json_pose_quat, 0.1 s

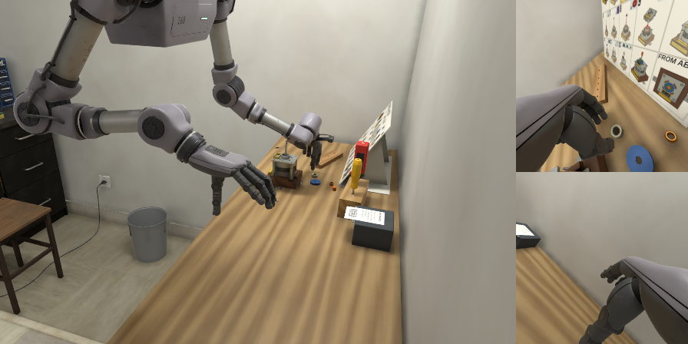R 323 -291 287, 35 -8 -93, 93 13 34, 96, tips 15 -12 123, 26 105 124, 5 106 125, -16 106 122, -40 102 103. L 343 508 59, 0 0 -100, -1 -100 0, 33, tips 15 -23 125, 23 -71 125, 5 -71 126, -11 -40 66, -27 -37 60. Base. Camera 544 -918 658, -27 87 -41, 95 31 3
{"right": {"position": [0.323, -0.291, 0.287], "rotation": [0.158, 0.653, 0.735, 0.089], "gripper": 0.096, "thumb": [0.015, -0.012, 0.123], "index": [0.026, 0.105, 0.124], "middle": [0.005, 0.106, 0.125], "ring": [-0.016, 0.106, 0.122], "little": [-0.040, 0.102, 0.103]}, "left": {"position": [0.343, 0.508, 0.059], "rotation": [0.002, 1.000, -0.003, -0.001], "gripper": 0.033, "thumb": [0.015, -0.023, 0.125], "index": [0.023, -0.071, 0.125], "middle": [0.005, -0.071, 0.126], "ring": [-0.011, -0.040, 0.066], "little": [-0.027, -0.037, 0.060]}, "base": [0.000, 0.000, 0.000]}

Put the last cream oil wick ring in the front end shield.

{"left": {"position": [0.348, 0.512, 0.047], "rotation": [-0.002, 1.000, -0.003, 0.000], "index": [0.022, -0.071, 0.126]}}
